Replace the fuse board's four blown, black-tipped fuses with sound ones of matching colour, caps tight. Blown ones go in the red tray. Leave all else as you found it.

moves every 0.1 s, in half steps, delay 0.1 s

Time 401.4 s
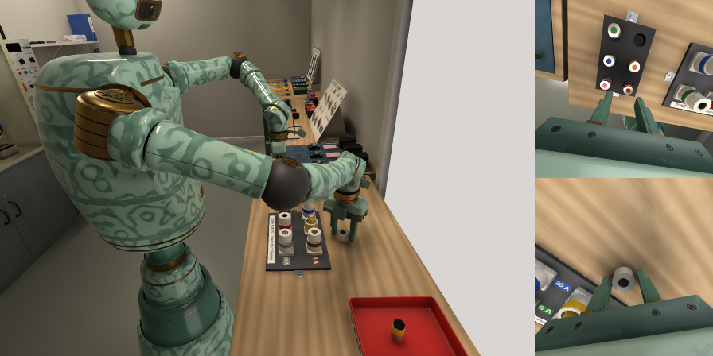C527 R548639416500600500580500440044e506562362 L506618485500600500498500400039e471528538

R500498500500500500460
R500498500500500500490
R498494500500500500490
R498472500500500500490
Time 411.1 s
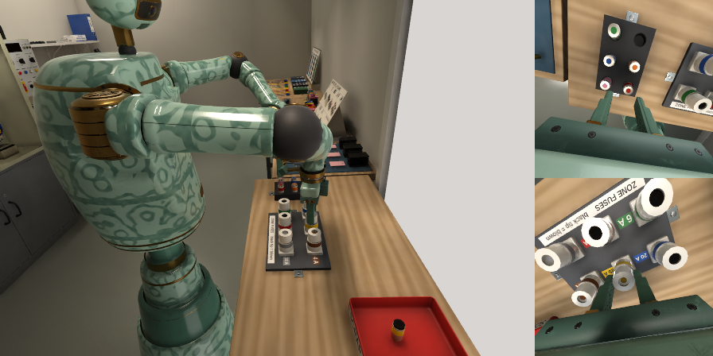C527 R526627423500600500530500595034e511538361 L506618485500600500498500400039e471528538

hold
R498498500500454500510
R498498500500406500509
R498500499500392498500
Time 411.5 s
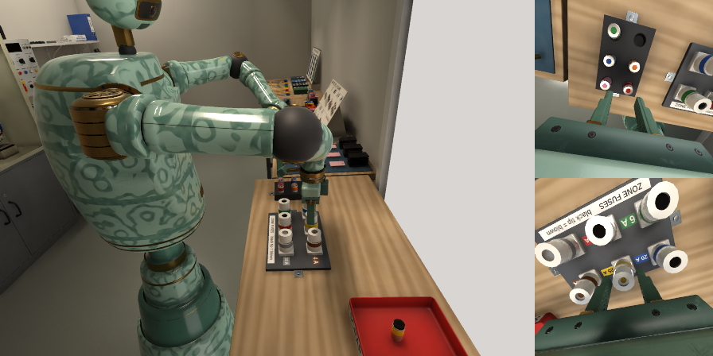C527 R526627424500600500499500600043e511540360 L506618485500600500498500400039e471528538

R500500498500392498500
R500500500500390500500
R500498500500390500500
R498500499498392500500
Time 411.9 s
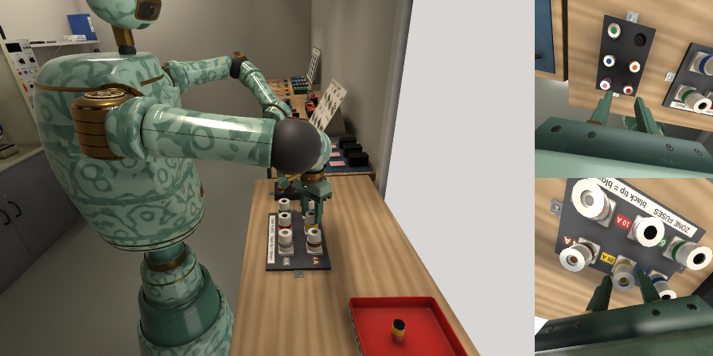C527 R526627424500600500432500573043e510543359 L506618485500600500498500400039e471528538

R498500500498392500500
R500500500500392500500e499510496
R500498500500390500500
R500498500500390498500
